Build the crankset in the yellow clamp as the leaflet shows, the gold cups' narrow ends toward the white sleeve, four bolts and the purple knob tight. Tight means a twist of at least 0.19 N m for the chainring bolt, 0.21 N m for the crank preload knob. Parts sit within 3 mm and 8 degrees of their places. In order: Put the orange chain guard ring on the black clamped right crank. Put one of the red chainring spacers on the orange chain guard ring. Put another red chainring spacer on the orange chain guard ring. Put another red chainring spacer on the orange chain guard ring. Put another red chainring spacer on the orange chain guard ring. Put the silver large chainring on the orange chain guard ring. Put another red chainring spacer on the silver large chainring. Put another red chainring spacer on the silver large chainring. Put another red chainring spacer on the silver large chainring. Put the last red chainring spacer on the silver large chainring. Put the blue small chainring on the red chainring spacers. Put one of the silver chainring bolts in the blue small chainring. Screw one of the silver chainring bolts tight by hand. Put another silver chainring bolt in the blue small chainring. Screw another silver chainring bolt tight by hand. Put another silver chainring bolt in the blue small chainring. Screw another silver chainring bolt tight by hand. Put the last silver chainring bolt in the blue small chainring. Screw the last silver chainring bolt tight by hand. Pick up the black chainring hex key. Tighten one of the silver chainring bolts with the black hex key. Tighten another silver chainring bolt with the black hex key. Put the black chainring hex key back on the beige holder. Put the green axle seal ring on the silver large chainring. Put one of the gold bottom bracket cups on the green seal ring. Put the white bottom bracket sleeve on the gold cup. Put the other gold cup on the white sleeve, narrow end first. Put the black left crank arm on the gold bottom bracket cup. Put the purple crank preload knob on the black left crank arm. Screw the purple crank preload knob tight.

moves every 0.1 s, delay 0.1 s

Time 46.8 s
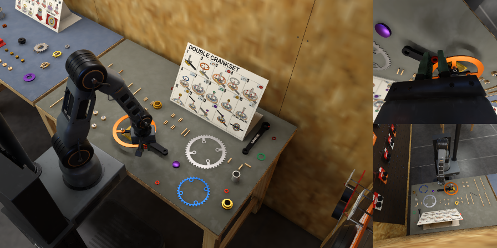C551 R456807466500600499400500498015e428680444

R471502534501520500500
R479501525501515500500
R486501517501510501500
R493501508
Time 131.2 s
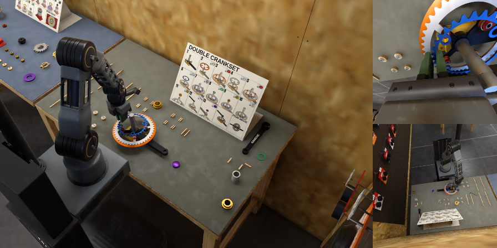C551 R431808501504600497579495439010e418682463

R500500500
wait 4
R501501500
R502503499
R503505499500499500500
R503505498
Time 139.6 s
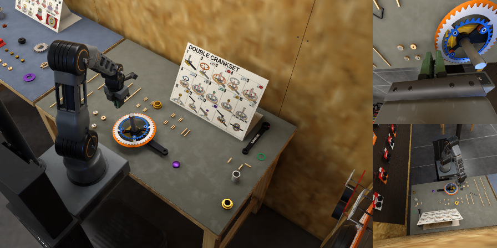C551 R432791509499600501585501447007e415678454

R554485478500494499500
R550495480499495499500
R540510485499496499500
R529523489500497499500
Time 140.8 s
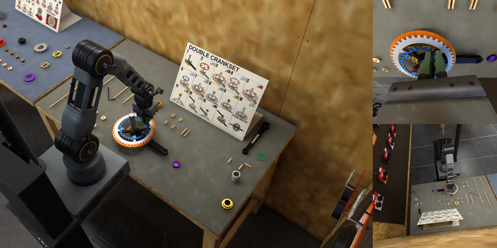C551 R459805498500600501590500456007e431684460

hold
hold
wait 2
R500502499
R499504498
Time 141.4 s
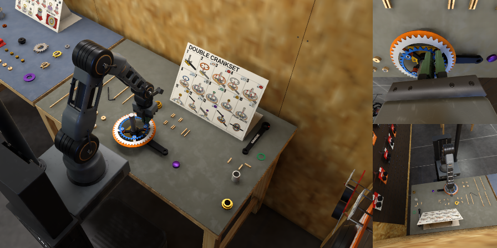C551 R459805498500600501590500456007e431684460

R499505497
R499505498
R500505499
R500504500
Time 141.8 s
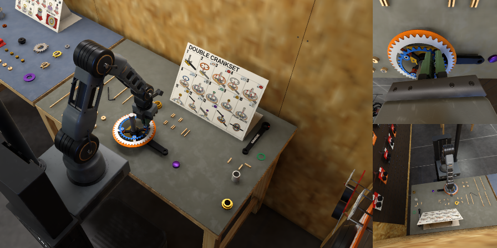C551 R459807497500600501590500456007e432684460

R500504500
R500504500
R500504500
R500503501
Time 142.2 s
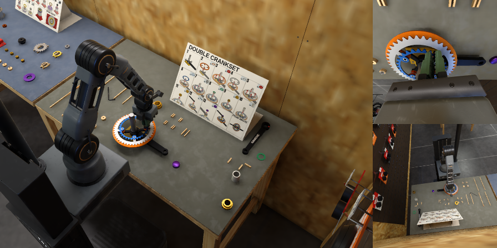C551 R459809497500600500590500456007e433685462

hold
R500500500
R500500500500500500500
hold
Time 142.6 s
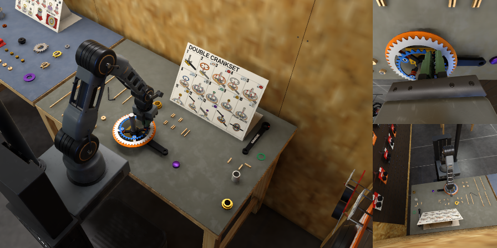C551 R459809497500600500590500456007e433685462

hold
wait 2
R502500499500515500500
R503500498500532500500
R504500496500546500500
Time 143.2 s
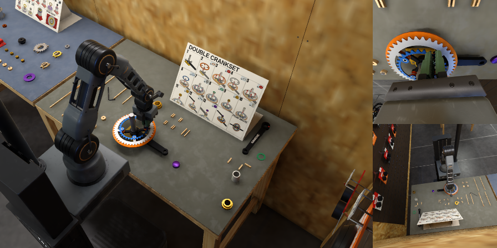C551 R459809497500600500586500449007e433685462

R504500494500554500500
R503500493500558500500
R502500492500560500500
R500500492500560500500
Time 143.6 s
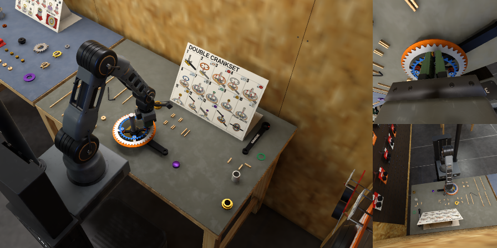C551 R461809494500600500529500404007e433685461

R499500492500560500500
R497500492500556500500
R496500493500550500500
R497500496500531501500
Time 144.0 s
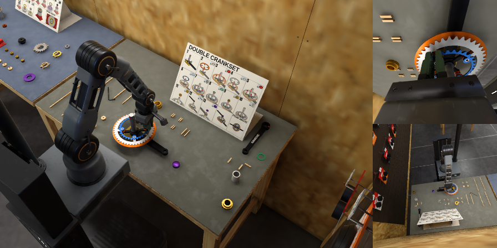C551 R460809491500600500446500416007e433684459

hold
R500500498500501500500
hold
hold
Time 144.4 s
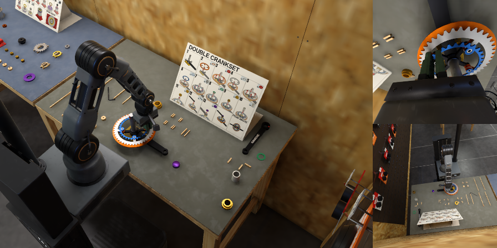C551 R460809491500600500425500433007e433684459

R500500499500500500510
R500499499500497500506
R501499501500484500500
R502499502499469500500
R503499504499455500500
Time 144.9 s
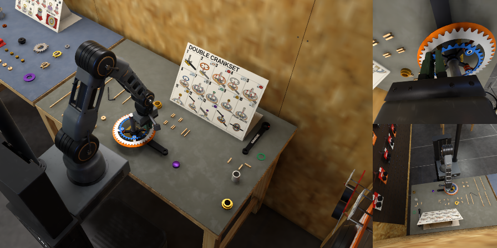C551 R460809491500600500436500424007e433684459

R502499506500445500500
R501499507500440500500
R500500508500440500500
R498500507500440500500
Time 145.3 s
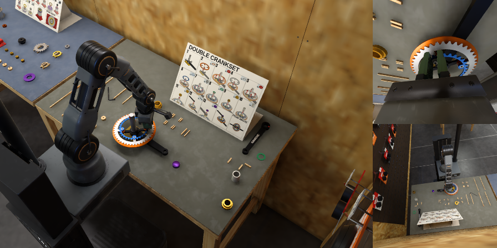C551 R461809493500600500498500400013e433685460

R497500507500440500500
R496500506500443500500
R496500505500450500500
R497500502500469500500
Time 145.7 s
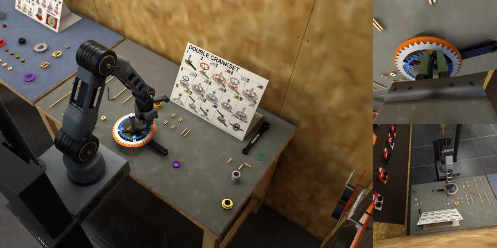C551 R459809496500600500580500440013e433685462

hold
hold
hold
R500500500500500500486
R500500500500503500500
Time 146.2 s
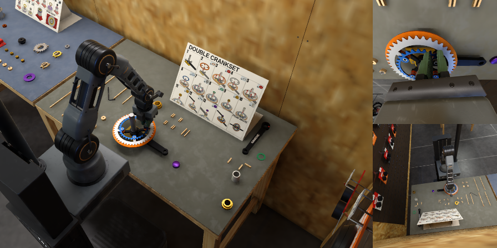C551 R459809497500600500590500455013e433685462

R502500499500515500500
R503500498500530500500
R504500496500545500500
R504500494500554500500
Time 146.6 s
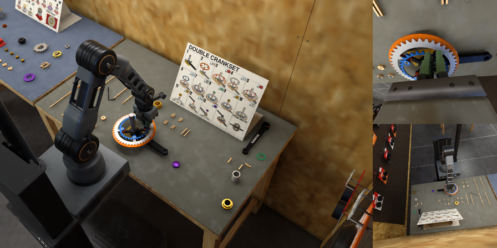C551 R459809496500600500573500431008e433685461

R504500494500558500500
R503500493500560500500
R501500492500561500500
R499500492500560500500
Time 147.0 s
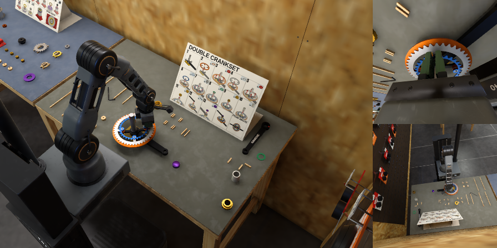C551 R461809493499600500496500400007e434685460

R498500493500556500500
R497500493500549500500
R498500495499531500500
hold
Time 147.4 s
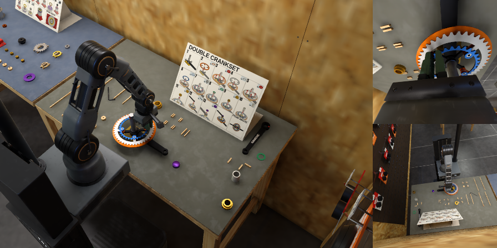C551 R460809491500600501433501426007e433684459

hold
hold
R500500500500500500500
hold
hold
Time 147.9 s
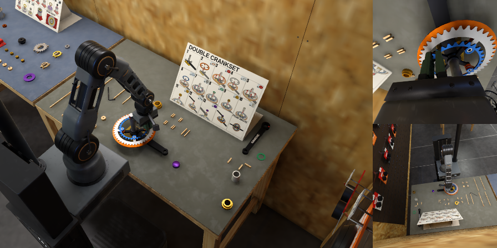C551 R459809491500600500425500434007e433684459

hold
R501500499500499500510
R501500498500496500507
R502500499500484500500
R503500502500470500500
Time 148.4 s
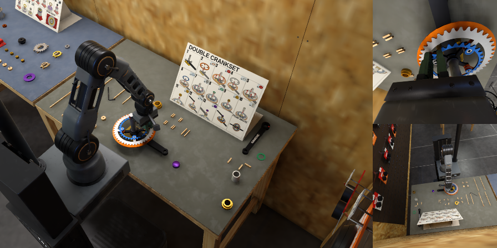C551 R460809491500600501432500427017e433684459

R503500505499456499500
R502500507499446499500
R501499507500441500500
R500500508500440500500
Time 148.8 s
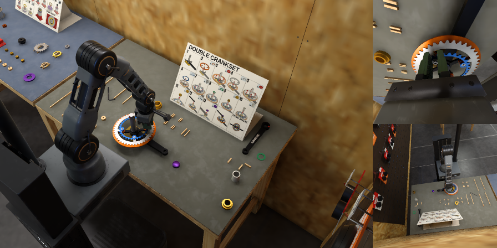C551 R461809493500600500498500400014e433685460

R499500508500440500500
R497500507500440500500
R496500505500443500500
R495500504500451500500
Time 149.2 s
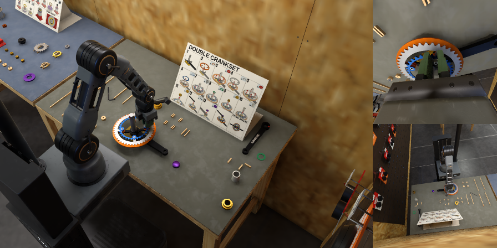C551 R460809496500600500574500433014e433685461

R497500503500470500500
R499500501500488500500
hold
hold
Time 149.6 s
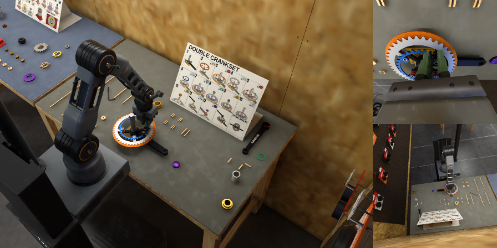C551 R459809497500600500590500456014e433685462

R500500500500501500485
R500500500500504500500
R502500499500516500500
R503500497500530500500
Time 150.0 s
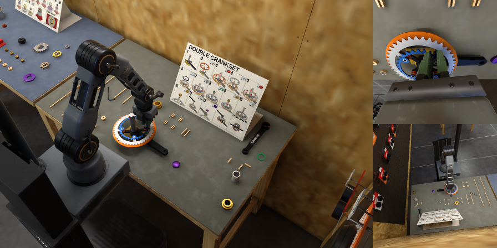C551 R459809496500600500585500448008e433685462

R504500496500544500500
R504500494500554500500
R503500493500559500500
R502500492500560500500
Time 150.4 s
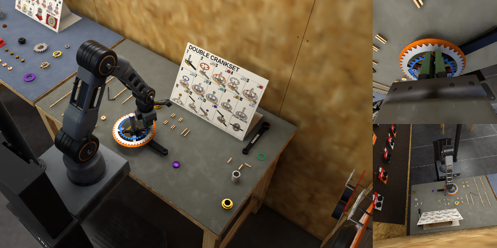C551 R460809495500600500539500408007e433685461

R500500492500560500500
R499500492500559500500
R497500492500556500500
R497500493500550500500
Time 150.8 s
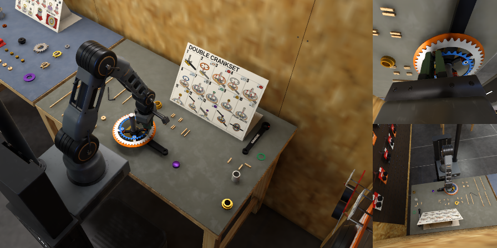C551 R460809492500600500455500411007e433685460

R498500495500531500500
R499500497500512500500
hold
hold
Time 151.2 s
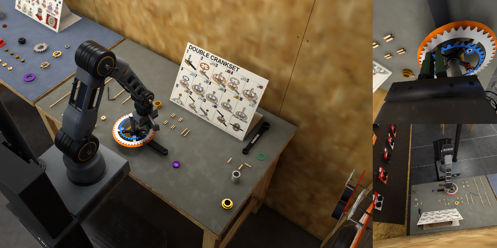C551 R460809491500600501425501434007e433684459

R500500500500500500500
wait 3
R500500499500499500510
R501500499499496500506
R502499500499483500500
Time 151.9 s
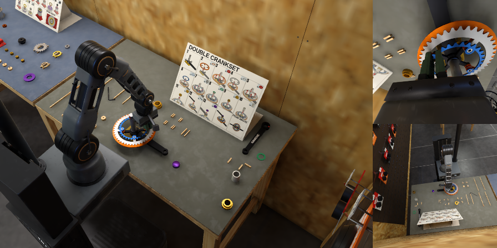C551 R460809491500600501425501434007e433684459

R503500501500469500500
R503500504500455500500
R502500507500446500500
R501499508499442500500
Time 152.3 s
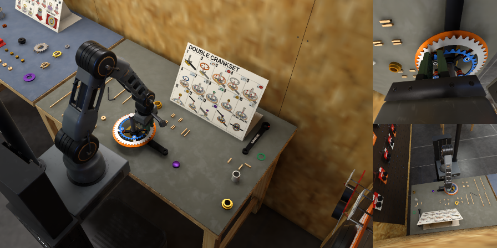C551 R460809491500600500457500410013e433684459

R500500507499440500500
R499500507500439500500
R497500507500440500500
R496500506500444500500
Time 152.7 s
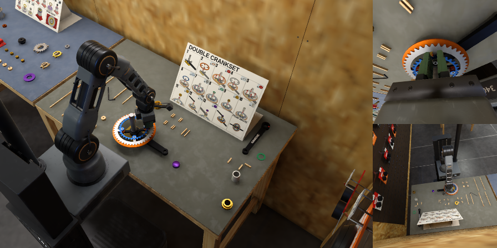C551 R460809495500600500541500409013e433685461

R495500504500450500500
R497500502500469500500
hold
hold
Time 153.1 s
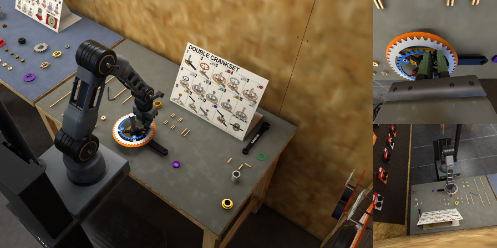C551 R459809496500600500590500455013e433685462

R500500500500500500500
hold
R500500500500500500486
hold
R500500500500503500500
R502500499500516500500
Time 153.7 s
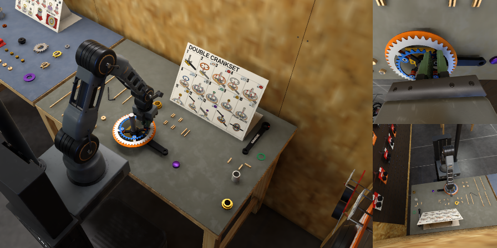C551 R459809497500600500590500456009e433685462

R503500498500530500500
R504500496500544500500
R505500495500554500500
R504500493500559500500
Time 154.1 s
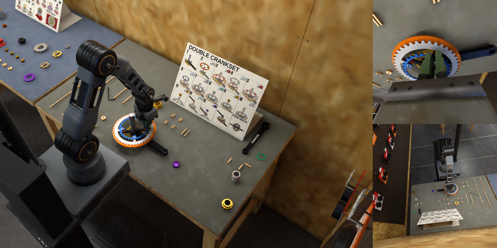C551 R460809495500600500558500418007e433685461

R503500492500560500500
R501500492500560500500
R499500492500559499500
R498500492500557500500
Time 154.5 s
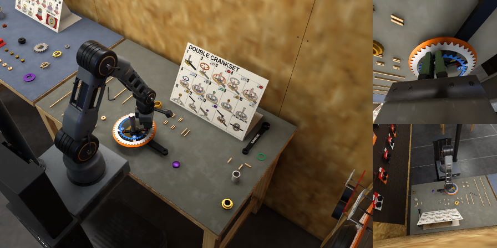C551 R460809493500600500474500403007e433685460

R497500493500550500500
R498500495500531500500
hold
hold
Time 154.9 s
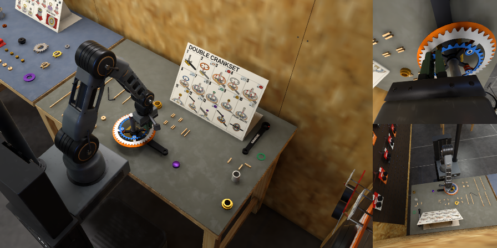C551 R459809491500600501425501434007e433684459

hold
R500500500500500500500
hold
hold
hold
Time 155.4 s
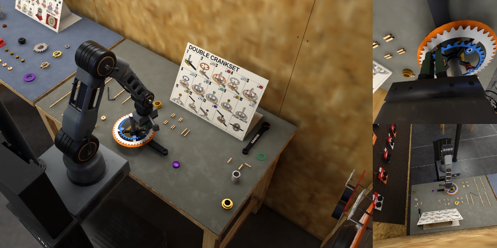C551 R459809491500600501425501434007e433684459

R501500499500499500510
R501500498499496500506
R502500499499484500500
R503500501499469500500
R503500503499455500500
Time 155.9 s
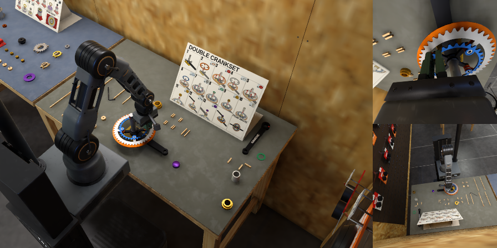C551 R460809491500600501431500427007e433684459

R503499506500446500500
R502500508500442500500
R500500508500440500500
R498500507500439500500
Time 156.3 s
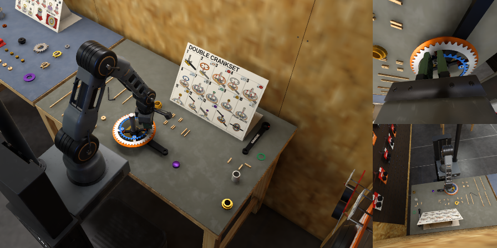C551 R461809493500600500497500400013e434685460

R497500507500440499500
R496500506500444499500
R495500505500450500500
R497500502500469500500
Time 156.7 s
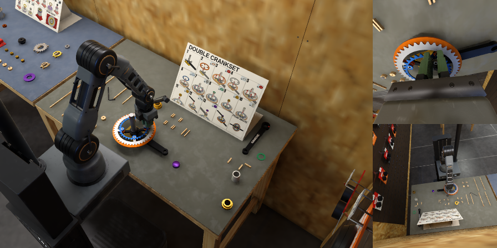C551 R459809496500600500580500440013e433685462

hold
hold
R500499500500500500500
hold
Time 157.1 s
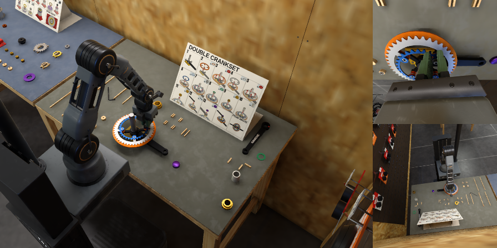C551 R459809496500600500590500456013e433685462

R500500500500500500486
hold
R500500500500503500500
R501500499500516500500
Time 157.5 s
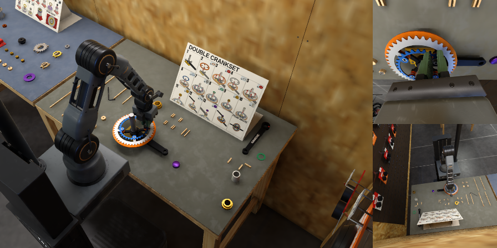C551 R459809497500600500589500455013e433685462

R503500498500530500500
R504500496500544501500
R504500494500554500500
R503500493500559500500
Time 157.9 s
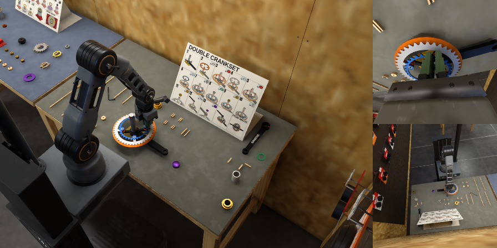C551 R460809495500600500558500418007e433685461

R502500492500560500500
R500500492500560500500
R499500492500560500500
R498500492500557500500
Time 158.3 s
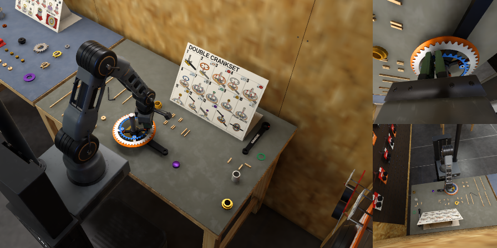C551 R461809493500600500475501403007e434685460

R497500493500550501500
R497500496500530501500
R498500498499511500500
R499500499499502500500
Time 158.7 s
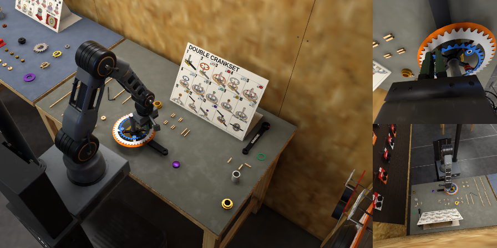C551 R460809491500600501425500433007e433684459

hold
hold
R499500500500499500510
R499500500500496500507
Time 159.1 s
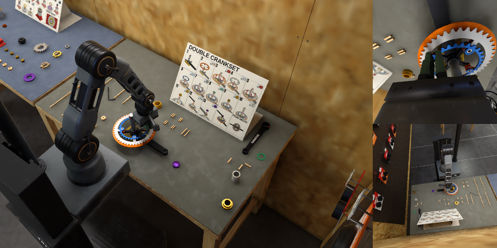C551 R460809491500600500425500434007e433684459

R501500501500484500500
R502500502500469500500
R503500505500455500500
R503500507499446500500
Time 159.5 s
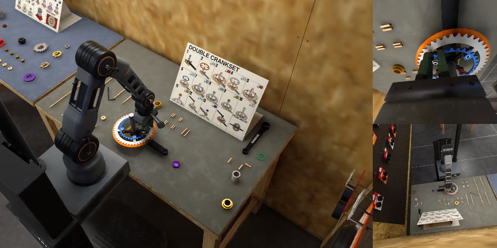C551 R460809492500600500457501410014e433684459

R502500508499441500500
R500500507500440500500
R498500507500440500500
R497500507500440500500
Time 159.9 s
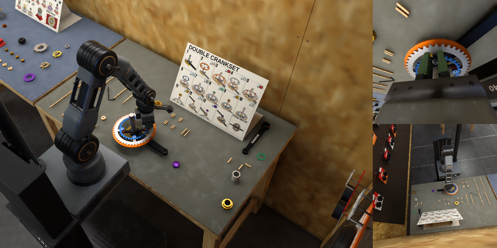C551 R461809494500600500530500405014e434685461

R496500506500443500500
R495500504500450500500
R497500502500469500500
R499500501
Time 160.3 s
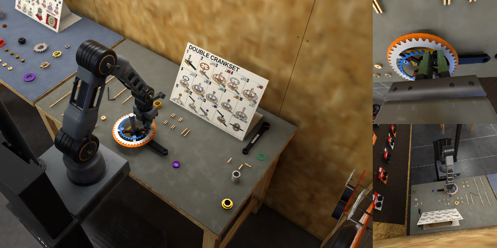C551 R459809496500600500588500452014e433685462

hold
hold
R500500500500500500486
R500500500500503500500
R501500499500516500500
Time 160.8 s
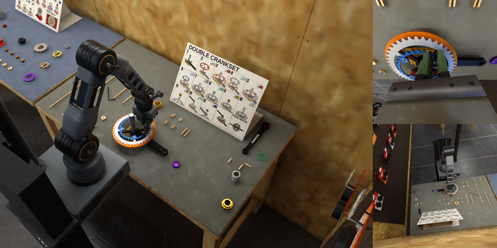C551 R459809497500600500590500455014e433685462

R503500497500530500500
R504500496500544500500
R505500495500554500500
R504500493500559500500
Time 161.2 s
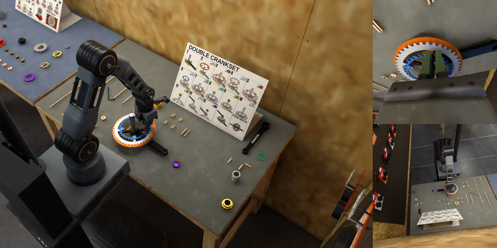C551 R460809495500600500549500413007e434685461

R502500492500560500500
R501500492500560500500
R499500492500560500500
R498500492500557500500
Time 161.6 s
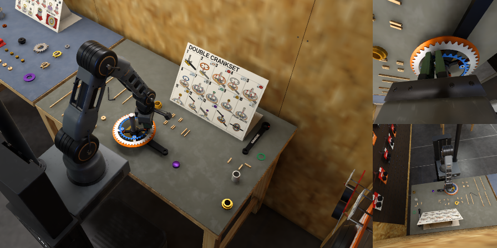C551 R460809493500600500474500403007e434685460

R497500493500550500500
R498500495500530500500
R500500497499511500500
hold
